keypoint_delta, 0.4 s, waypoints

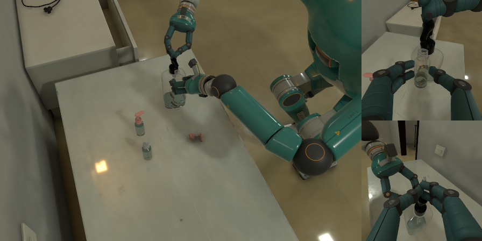R -21 772 828, -24 37 -90, -97 -17 19, 0, tips 0 -4 145, 12 4 146, -12 5 146. L -1 854 775, -52 59 62, 80 9 59, 25, tips 0 21 145, 12 -21 146, -12 -21 146. Camera 1455, 0 81 58, 100 0 0

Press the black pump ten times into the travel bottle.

R500517499500500501500500501t500502499i500498499m500497499 L500500500488498491512501508t500486495i500512496m500511497
